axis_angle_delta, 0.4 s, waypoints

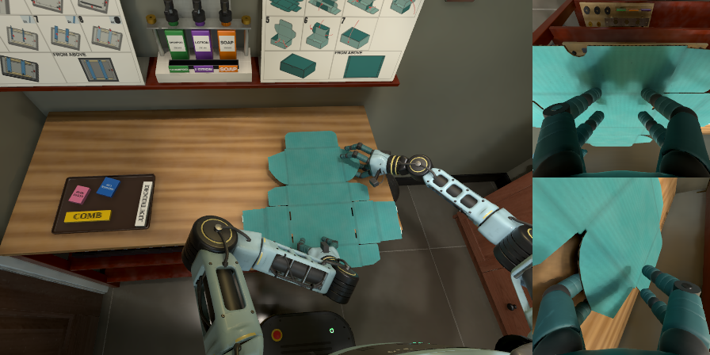R 653 -114 836, 47 70 -53, 30 44 85, 55, tips 19 -36 131, 19 35 131, -19 35 131, -19 -35 131. L 376 40 798, 58 1 -81, -1 100 0, 51, tips 19 33 131, 19 -34 131, -19 -33 131, -19 33 131. Base. Camera 170 249 1637, 47 -9 -88, -7 -100 6

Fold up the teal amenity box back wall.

right position: 0.2 0.3 0.2; rotation: -0.54 -0.48 -0.69 0.2; gripper: 5.5; thumb: 0.0 0.0 0.0; middle: 0.0 0.0 0.0; ring: 0.0 0.0 0.0
left position: 2.9 0.0 3.4; rotation: 0.02 -1.00 0.00 9.2; gripper: 5.0; thumb: 0.0 0.0 0.0; index: 0.0 0.1 0.0; middle: 0.0 0.0 0.0; ring: 0.0 0.0 0.0
base: 0.0 0.0 0.0
